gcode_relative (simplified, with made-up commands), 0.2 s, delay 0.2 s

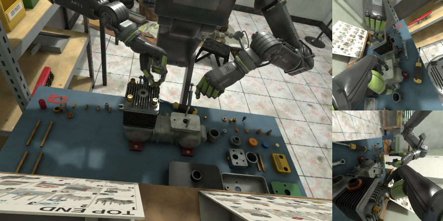R 391 -113 219, 69 22 -69, -25 97 6, 0, tips 10 39 122, 17 58 121, 7 45 62, -10 43 56, -22 42 51. L 370 72 182, 0 0 -100, -31 95 0, 39, tips 15 -10 124, 15 -84 125, 7 -43 74, -10 -40 66, -21 -39 60. Base. Camera 892 -154 662, -66 13 -74, -1 98 18

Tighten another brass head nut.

T1 G91 G1 X0.0 Y0.4 Z-0.9 A-0.3 B0.5 C-2.2 S0.0
T1 M100 (thumb) 1.1 0.3 -0.9
T1 M100 (index) 0.0 0.8 1.0
